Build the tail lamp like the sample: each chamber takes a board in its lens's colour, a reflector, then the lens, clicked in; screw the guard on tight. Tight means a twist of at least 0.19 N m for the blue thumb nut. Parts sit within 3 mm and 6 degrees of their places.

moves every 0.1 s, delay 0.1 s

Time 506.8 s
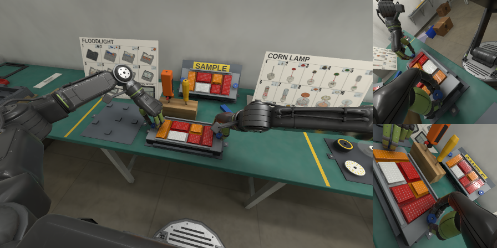C549 R535617337500600499478501598016t514531624i524563625m506561624r490542556l478542551e609545283 L466615353500600500413500550017t515469624i524436625m506438625r490458556l478458551e403567309 E512548

R500499500501557499500 L500497498500526500500
R499499499501548499500e461510524 L500497498500508501500
R499499499501526499500
R500499499500508499500
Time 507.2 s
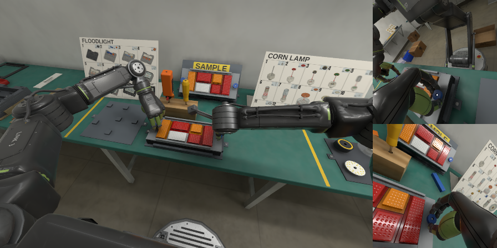C549 R535617337500600500552500585016t513531624i524563625m506561624r490543556l478542551e594549294 L467616352501600500441501581017t515469624i523436625m506439625r490457556l478458551e412566315 E512548

hold
hold
R500497500t504514496i499494498m500495498 L499495497t501486496i499507498m500506498
R500496501500497500500t501502500i500499500m500499500 L499493497500496501500t500498500i500501500m500501500
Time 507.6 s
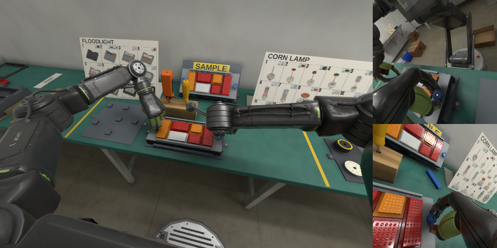C549 R535617337500600500558500581016t513531624i524563625m506561624r490543556l478542551e592550295 L467616352500600500441500581017t515469624i523436625m506439625r490457556l478458551e412566315 E512548

R501496501500479500500t500498500i500502500m500502500 L499493497500478501500t500502500i500498500m500498500
R501497501500458500500t500497500i500504500m500504500e532493481 L499495497500458501500t501503500i500496500m500497499
R501498500500448499500t500498500i500504500m500504500 L499498498500448501500t501503499i500495500m500496499
R501498499500447500500t500499499i500501500e535494474 L500499499501446500500i500498500e461494470
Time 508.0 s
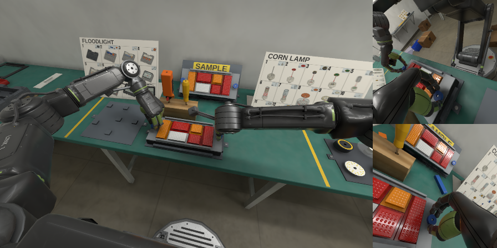C549 R535617338500600500530500595022t513528625i524565625m506564625r490543556l478542551e599548291 L466614352500600500419500559022t514473625i523434625m506436625r490457556l478458551e405566310 E512548

R502499500500451500500 L500499499501450500500
R502499500500455500500e516488484 L500499499500455500500i500501500
R502499500500460500500t500499500i500501500m500501500r500499502l500499502 L500500499500460500500m500499500r500500503l501502502
R502499500500466501500t501499500r500499504l501498503 L500500499501465500500r500501504l500501502
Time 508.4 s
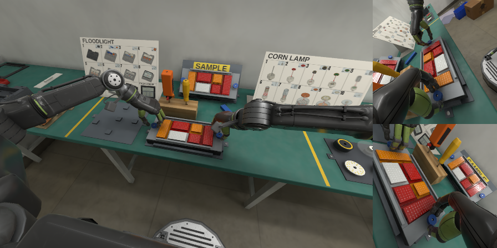C548 R535616338501600499459501591025t513527624i524566625m506566625r490543556l478542551e610544282 L466614352500600500400499490027t515474624i523432625m506434625r490457556l478458551e391563299 E512548

R502499500500470501500m500501500r501497505l500499502 L501499499501469500500i500499500r500502507l501502506
R501498500500472500500m500501500r500499506l501499505 L501498499500471500500
R501498500500470500500 L500499499500470500500r500501504
R501499499500468500500t501499501r500501503l501499504e501531503 L500499499500469500500m501499500r500500502l500500502
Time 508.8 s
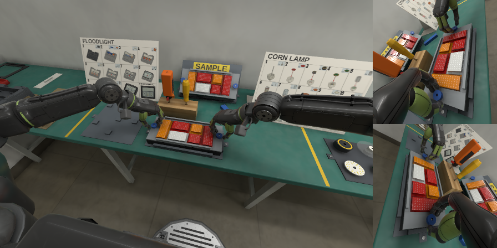C548 R535616338501600499422501562027t514526624i524568625m506568625r490540562l478540555e612543281 L466614352500600500417500445027t515474624i523432625m506433625r490459563l479461556e387561294 E512548

R500499499500466501500r500500502l500500502 L501499499500467500500r500500502l500500502
R500500498500463501500r500500502 L501499499500463501500r500500502
R500499499501458500500l500500501e481516516 L501499499500458501500
R500499499501453500500 L501499499501454501500
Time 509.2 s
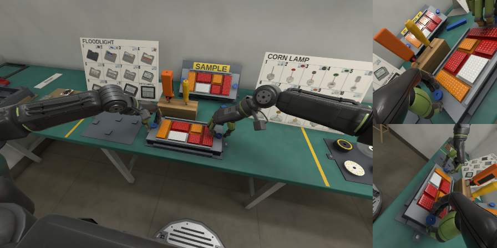C548 R535616338500600500401500517028t515525625i524568625m506568625r490540565l479539559e610555283 L466614352500600499453499412028t515474624i523432625m507432625r490460565l479461559e387562295 E512548

R500499499500450500500 L500498500501451501500
R500499499500447500500e454503529 L500498500500452500500
R500499499500447499500 L501500499500463501500
R500499499501450499500 L501501498500477501500
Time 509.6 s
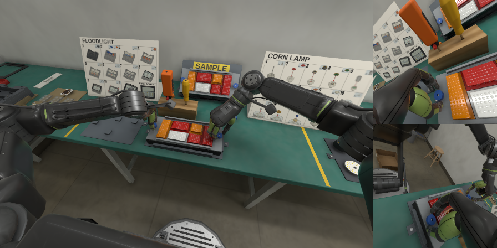C549 R535616338499600500416499446028t515525625i524568625m506568625r490540566l479539559e595559293 L466613352501600500521500402028t515474624i523432625m507432625r490460566l479461559e397566305 E512548

R500500498500464499500 L500500498500490501500
R500501498500478499500
R501501499501490498500
hold
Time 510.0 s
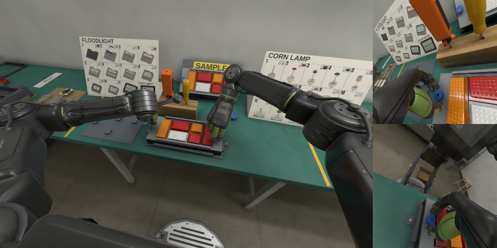C549 R535616338499600499456499410028t515525625i524568625m506568625r490540566l479539559e581559300 L466614352500600500541500409028t515474624i523432625m507432625r490460566l479461559e403568309 E512548

hold
R501499499500500500500
hold
hold
R501500498t500506500i500496501m500496501e500497499 L501500500t500496500i500504500m500504500
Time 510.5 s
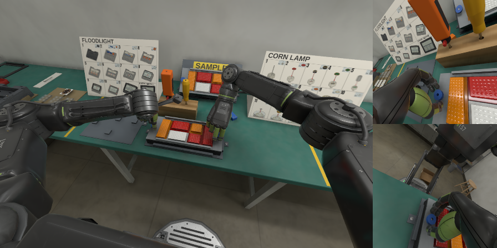C549 R535616338500600500459500409028t515525625i524568625m506568625r490540566l479539559e580559300 L466614352500600500541500409028t515474624i523432625m507432625r490460566l479461559e403568309 E512548

R502500497500504500500 L502500500500503500500
R502500498500523500500t500506500i500495500m500495500 L502500500500520500500i500504500
R501500498500544500500t500503499i500498499m500499499e540502485 L501500499500538500500t500502500i500505500m500504500
R501499498500554500500t502511497i499495498m500496498r500500498l500500499 L500499498500547499500
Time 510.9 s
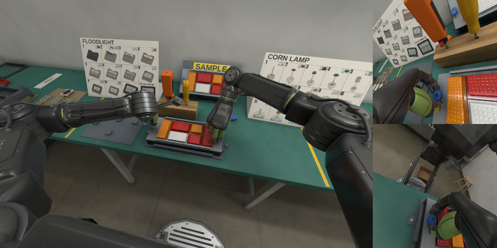C549 R536618338500600500446500416020t514528625i524564626m506564626r490540566l479539559e584560298 L467616352500600500529500404022t515472624i523435625m507435625r490460566l479461559e401568307 E512548

R501499498500555501500t504519494i499492497m500493497r500500497l501500497 L500498498500549499500t499500500i500501500m500501501
R501498498500553501500t505523492i498489497m499490496e543495473 L500498498500547499500t500491498i499504498m500502499r500500499e478487477
R501498498501551501500r500500497l501501497 L501499498500545499500t501483496i499508497m499506497r500500497l500500497
R500498499501545501500i498488496r500500497e527482479 L501498498500540499500t502478493i499512496m499509496l501500497
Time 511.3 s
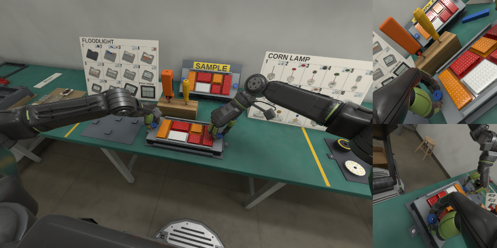C549 R536617338501600500402501479017t513531624i524563625m506562625r490540563l479539557e604558288 L467615352499600499461499408020t515472624i524436626m507437625r490460566l479461559e389563296 E512548

R500498499501539501500m500491496l500500498e517475485 L501498498501534499500r500500497e497496497
R500498499501536501500r500500497l500500498 L501498499500531498500i498513496m500509496r500500497l501499498
R501498499501534501500l500500498 L501498499500530499500l500500498
R501499499500532500500 L501498499500528499500r500500497l500500498
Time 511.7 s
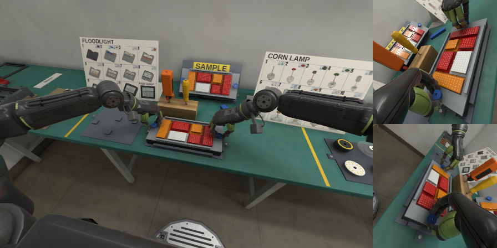C549 R536617338501600500408501539016t514531624i524563625m506562624r490540560l479540554e612548281 L466615352500600500420500441016t514469623i524436625m506438624r490460562l479460556e387561294 E512548

R501499499500530500500r500501498l500501498e499488499 L501498498500526499500t503484495i498511497m500507497l500500498
R500499499500529501500e503509499 L501498498500525500500t503487496i498510497m500506498r500499497l500499498
R500499499500531501500 L501498498500527500500t503486496l500499498
R501499499500536500500r500501498l500501499 L501498498500532500500t503484495i498512496m500507497r500499498
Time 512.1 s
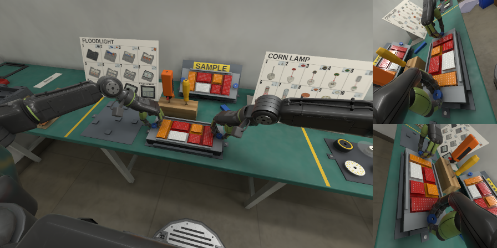C549 R536617337500600500434501575016t514531624i524563625m506562624r490541558l478541552e613544280 L467615353500600500403500477017t514469624i524436626m506438625r490460559l479460553e390562297 E512548

R500499499500540500500 L501498498500535500500t503480493i498513495m500509496r500499498l500499499
R500499499501546500500 L500498498500540500500i499513496l500499499e526503524
R500499499501552500500r499501499 L500498498500545500500r499499499
R500499499500555500500 L500498498500548500500r499499499
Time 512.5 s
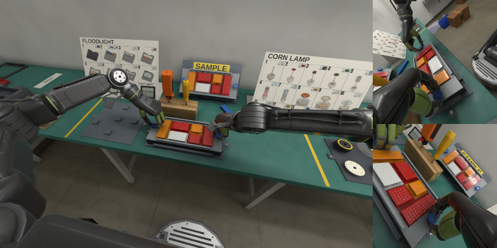C549 R535617337500600499488500599016t514531624i524563625m506562624r490542556l478542551e608548285 L467615353500600500404500528017t514469624i523437625m507438625r490458556l478459551e398565305 E512548

R500499499500556499500 L500497498500548500500e539496527
R501499499500539499500 L500497498500533500500
R501498498500516499500 L500497498500514501500
hold
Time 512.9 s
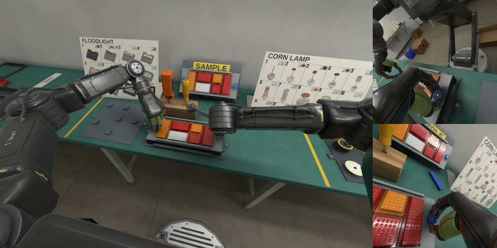C549 R535617337500600500556500583016t513531624i524562625m506562624r490543556l478542551e593552294 L467615352501600500439501579017t514469624i524437626m507439625r489457556l478458551e411564315 E512548

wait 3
Lt505479493m499508497r500499500
hold
hold
R501496499t503514496i499493498m500495498 L499495498t503487497i498508498m500505498
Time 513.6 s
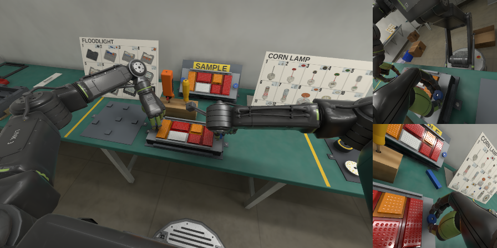C549 R535617337500600500558500581016t514531624i524563625m506562624r490543556l478542551e593552294 L467615352500600500441500581017t514470624i524437626m506439625r490457556l478458551e412564315 E512548

R501495499500497500500t500502500i500499500m500499500 L499494497500496500500t500498500i500501500m500501500
R501495500500478500500t500498500i500502500m500502500e516492491 L499494497501478501500t500502500i500498500m500498500
R501496500500458500500t500497500i500504500m500504500e532490481 L499495498501458501500t501503499i500496499m500496499
R501497498500448500500t500498500i500504500m500504500e539492474 L499497498500447501500t501503499i500495499m500496499
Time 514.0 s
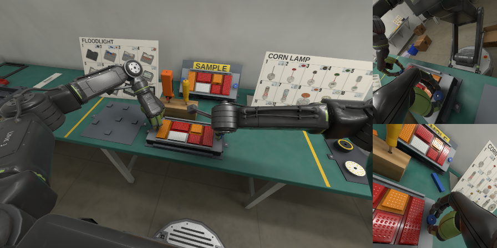C549 R535616337500600499539500592021t514528625i524564625m506563625r490543556l478542551e595551293 L467614352500600500425500567021t513472624i524436626m506437625r490457556l478458551e409564313 E512548

R501499498500447501500t500498500 L500500499500446500500i500497500
R501500499500451501500m500502500r500500503l501498502e529496476 L500500500500450500500i500498500m500498500r500501502l501502502e468494472
R501499500500455501500t501499500r500499503l501497503e516487484 L500498500501454500500t500500501l501502503
R501499499500460501500m500502501r500498507l500498505 L500499500501459500500i500499500l501502503
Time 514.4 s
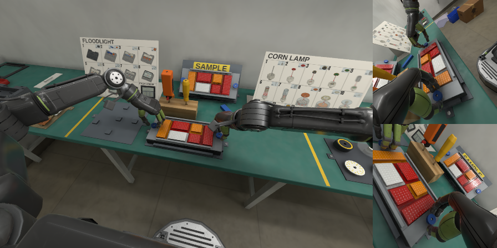C548 R535616338501600499466501594026t514526624i524567625m506567625r490542557l478540552e610548283 L466614352499600499400499498027t514475623i524432625m506433625r490458557l478460552e393562302 E512548

R500499499500465501500r500500504l500499504 L501499499501465499500t501500501m500499501r500503504l500501505
R501500499500468501500i499501500r500500504 L501499499501468499500t501500500
R500498500500469501500l501500502 L500498499500469500500r500502504
R500498499500469500500r500500502l501500502e498508503 L500498499500470501500l501500502
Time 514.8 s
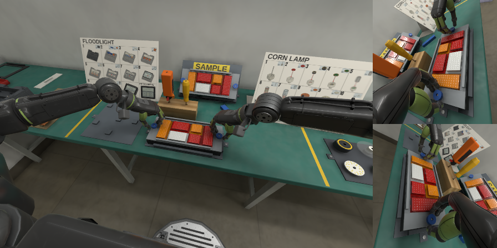C548 R536616338501600500424501565028t515526624i524568625m506568626r490541563l478539557e613545280 L466614352500600500414500448028t515475624i524431625m506432625r490461562l478461557e387560295 E512548

R500499499500469500500r500500502 L501499499500469501500r500500502l501500502
R500499499500468501500l500500502 L501499499500468500500r500500502
R500499498500465501500e489522512 L501499499500465500500i499500500
R500499498500459500500r500499501 L501499499500460501500r500499502
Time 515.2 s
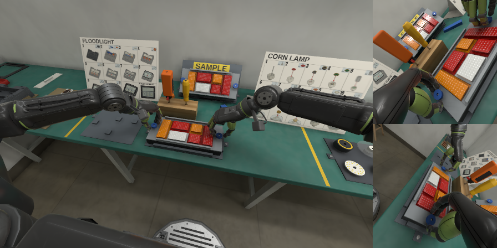C548 R536616338500600499403500523028t515526624i523568625m506568626r490541565l478539559e611551282 L466614352500600499447500415028t515475624i524431625m506432626r490461564l479461559e387559294 E512548

R500499499501454500500 L501498499501454501500
R500500499501450500500e463510527 L501499499501450500500
R500499499500447500500 L501499499501451500500
R500498499500446499500e449501527 L500500499500464501500
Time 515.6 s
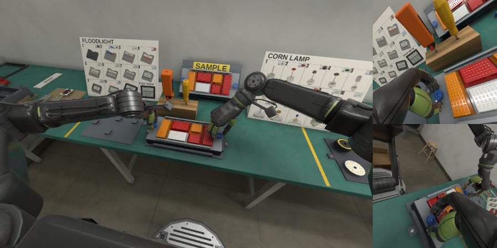C549 R535615338500600500410500456028t515525625i523568625m506568626r490540566l478539560e600557290 L466613352501600500513500401028t515475624i523431625m506432626r490460566l479461559e394562302 E512548

R500499498500450499500 L500500499500478501500
R500500498501463499500 L500500499500490501500
R501502498501478499500 L500500498499497501500
R502501499500490499500
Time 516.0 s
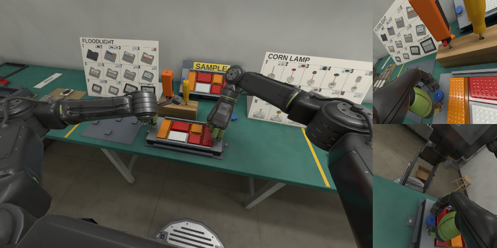C549 R535616337499600500454499411028t515525625i523568625m506568626r490540566l478539560e583558299 L466615352501600501541500409028t515475624i523431625m506432626r490460566l479461559e402565309 E512548

R502500499500497499500
hold
L501499499
hold
hold
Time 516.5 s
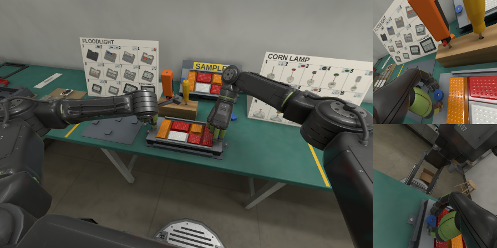C549 R536617337500600500459500409028t515525625i523568625m506568626r490540566l478539560e580559300 L466615352500600500541500409028t515475624i523431625m506432626r490460566l479461559e403565309 E512548

R500499499
R500500499
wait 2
R501499499t500503500i500498500m500497500 L501499500t500498500i500501500m500503500
R501499499500504500500t500506500i500495500m500494500 L502500500500503500500t500495500i500504500m500505500
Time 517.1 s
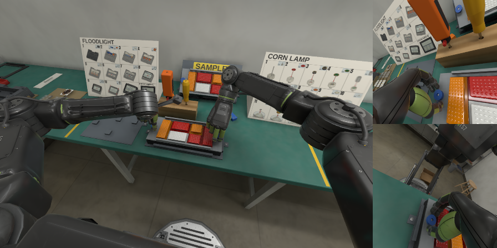C549 R535617338500600500459500409028t515526625i523568625m506568626r490540566l478539560e580559300 L466615352500600500541500409028t515475624i523431625m506432626r490460566l479461559e403565309 E512548

R501499499500523500500e519498494 L502500499500523500500m500506500
R501499499500544500500t500500499i500495500m500495500 L501500499500544500500t500496500i500504500m500505500
R501498498500553500500t501503499i500499500m500499499 L500499498500553499500t500501500i500504500m500500499
R502499498500554501500t503512497i500496499m500495498r500500498l501501498e548497474 L500499498500554499500i500504500m500499499e469488470
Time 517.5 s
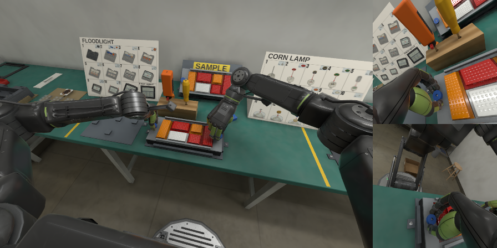C549 R535617338501600500425501434020t513528624i523563626m506562626r490540566l478539560e588558297 L467615352499600499499499400020t516472625i523436625m506437626r490460566l479461559e396563304 E512548

R502499499500549501500t504521494i499493497m500492496r500500497 L500499499500549499500t499493498i500502499m500506498
R501498499500543501500t504524492i499490496m500490495r500500497l501500497 L501498499500543499500t501484495i499507497m500510497r500500497l500500498
R500499498501539501500r500500497l501500497 L501498498500539498500t502477492i498511496m500513495l501500497
R500498498501537501500i498489497m499490496r500500497e519479484 L501498498500537498500r500500497e498499498
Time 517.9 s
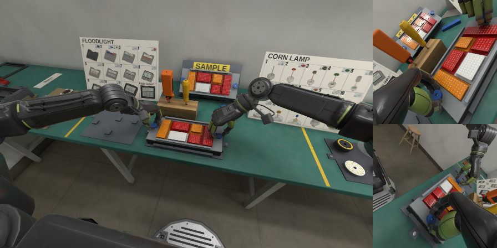C549 R535617338501600499400501498016t514531624i524563625m507561625r490540563l479539557e605556287 L466615352499600499435498424017t515470624i523436625m506438625r490460564l479461558e387559295 E512548

R501498498501535500500i498490497r500500497l500500498 L501498498500535499500t502479493r500500497l501499497
R501499499501535500500t505522492r500500497l500500498 L501497498500535499500r500500497
R500499499501533501500e499468496 L501497498500533499500i499511497r500500497l500500498e509500511
R500499499500530501500r500501497l500501498e495472499 L502497498500530499500r500499497l500500498
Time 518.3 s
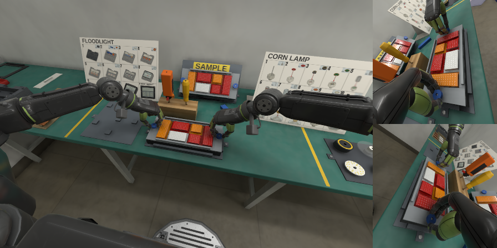C549 R536617338501600500413501548016t515531624i524563625m506561625r490540559l479539554e612546281 L466615353499600500406499467017t515469624i523436625m507438625r490460561l479460555e388560296 E512548

R500499498500528500500e497489500 L502497498500528499500
R500499498500527500500e502508500 L501497497500528499500r500499498l500499498e514502515
R500500498500532500500r500501499l500501499e502524503 L501497497500533500500
R500500499500540500500 L501497497499540501500
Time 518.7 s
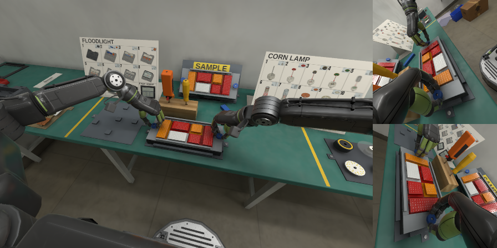C549 R536617337501600500440501580016t514531624i524563625m506561625r490541557l478540552e611540280 L466615352500600501400500509017t515469624i524436625m507438625r490459558l479460553e393561301 E512548

R500499499500546500500 L501497497499545500500r500499499l500499499
R499499499501552500500i498489496r500501499l500501499 L500497498499551500500
R499499500501555500500 L500497498500547500500e539499526
R500499499500556500500 L500497498500528500500i499510497m499511495r499499499
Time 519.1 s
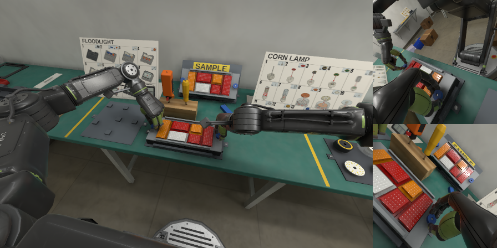C549 R535617337500600500506500600016t514531624i524563625m506561625r490542556l478542551e606548286 L467616352501600500429500570017t515469624i523437625m507439625r490458557l478459551e406563312 E512548

R500499499500550499500
R499499499500530499500
R500498499500510499500
hold
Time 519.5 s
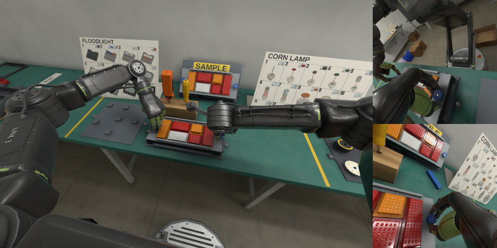C549 R535617337500600500559500581016t513530624i523562625m506561625r490542556l478542551e593552294 L467615352501600500441501580017t516469624i524437625m506439625r490458556l478458551e412562315 E512548

hold
R500497500t503515496i499493498m500494498 L499494497500500501500t501486496i499506498m500507497
R499496500500497500500t501504499i500498499m500499499e499494500 L499493496500497501500t500497499i500502499m500502499
R500497501500478500500t500499500i500502500m500501500 L499493496500478501500t500501500i500498500m500499500
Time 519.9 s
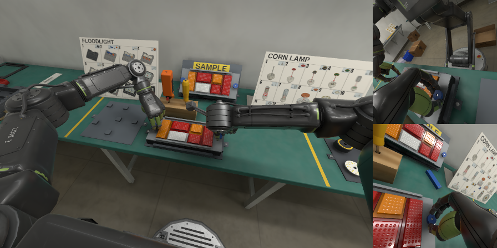C549 R535617337500600500558500581017t514530624i523563625m506561625r490542556l478542551e592552295 L467615352501600500440500580018t515470624i524437625m506439625r490458556l478458551e411562315 E512548

R500497500500458500500t500497500i500504500m500504500 L499494497500458501500t501503500i500496500m500496500e468497480
R501497499500448499500t500497499i500505500m500504500 L499496498500448501500t501502500i500495501m500496500e462495473
R501498499500447499500i500502500 L499498498500446501500i500497500e463495470
R502500499499451500500t500499500m500503500r500499502l500499501 L500499499500451500500
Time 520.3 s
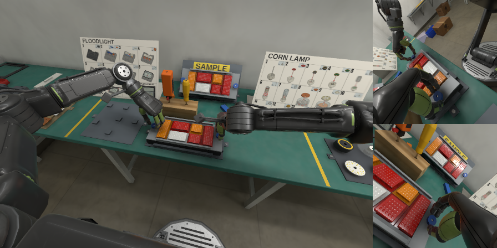C548 R535616338501600500501500600025t514526624i524567625m506565625r490542556l478542551e603548289 L466614352499600501406499533025t515474624i524433626m506434626r490458556l478458551e400561308 E512548

R502500500499455500500t501500500i500500501r500499504l501498503e518488483 L500499500500455500500
R502499500500460501500i500501500l501498506 L500499500500460500500m500500499
R501498500500465501500t501500500i500501500r500499506l500499504 L500499499500465499500
R501499500500469501500t501500501i500501500l500500502 L501499498501469500500
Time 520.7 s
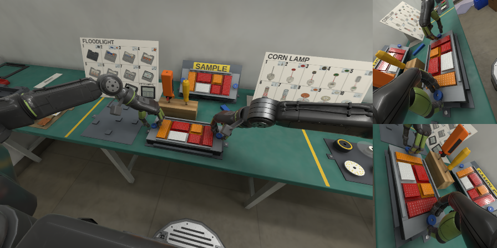C548 R535617338501600500441501581027t514526624i524567625m506568625r490541560l479540555e612544281 L466614352500600500405499470026t515474624i524432625m506433625r490458556l478458551e389559298 E512548

R501498500500471500500r500499505l500500502 L500499498501470501500
R501499500500470500500r500500502e498507503 L500499499500469500500m500501500
R501499499500469500500r500500502 L500499499500469500500
R500499499500468501500l500500501 L501499499500469500500
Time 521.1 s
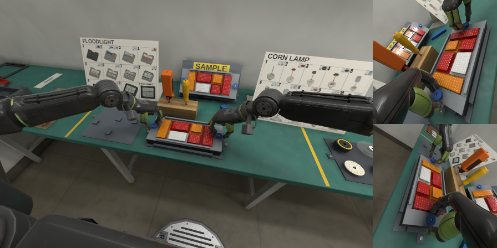C548 R535616338501600500412501547027t515526625i524568625m506568625r490540565l478540558e612545281 L466614352500600500427500431027t515474624i524432625m506433625r490458556l478458551e386557294 E512548

R500499498500465501500 L501499499500466500500
R500499498500459500500l501499502e482519517 L501499499500459501500
R500499499500454500500 L501498500500454501500
R499498499500450500500e463511526 L500498500501451501500
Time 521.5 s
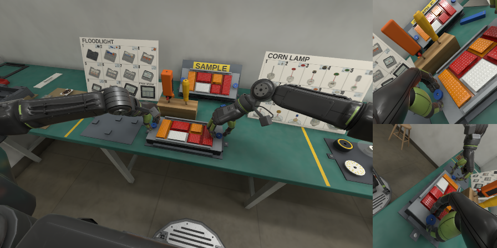C548 R535616338500600500400500494027t515526625i524568625m506568625r490540566l479539559e607554285 L466613352500600499474499403027t515474624i524432625m507433625r490458556l478458551e388558297 E512548

R500499499500447500500 L500499499501451501500m500499500r500500501l500500501
R500499499501446500500e451502526 L501500499501462501500r500500503
R500500498501449499500 L501501499500476501500r500501503l501502505
R500500498501462498500 L500500498499489500500m500499500r500502507l500501503
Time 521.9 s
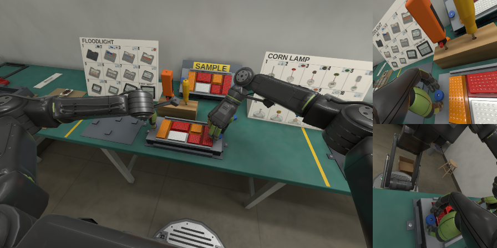C549 R535616338499600500434499425027t515526625i524568625m506568625r490540566l479539560e590558296 L466614352500600501535501406027t515474624i524432625m507433625r490458558l478459552e400561308 E512548

R501501499500477498500 L500500498l500501502
R502500499500489499500 L501499498500500501500r500500503l501502503
L502499499500500501500r500500502l501501504
R502500499 Lr500500502l501501503
